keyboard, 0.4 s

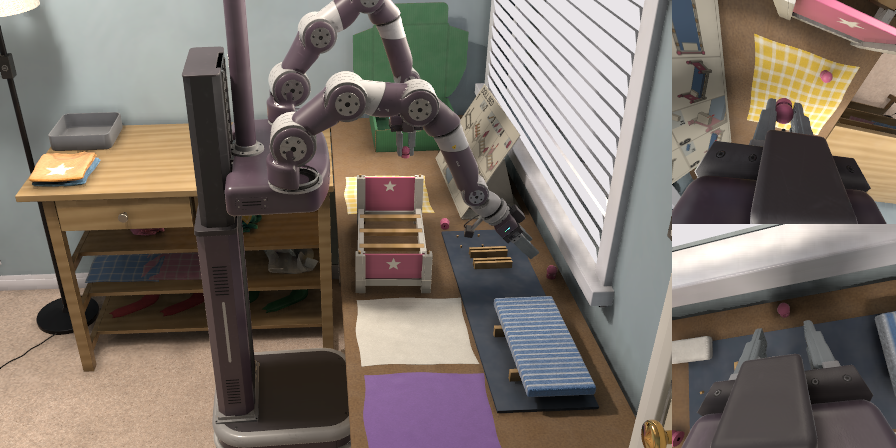R 469 1017 1626, 68 74 3, 4 0 -100, 55. L 188 940 2048, 1 100 0, -100 1 -8, 24. Base. Camera 1876, -1 50 86, 100 2 0

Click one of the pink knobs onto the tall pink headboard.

L> a45 r41 s32 x10
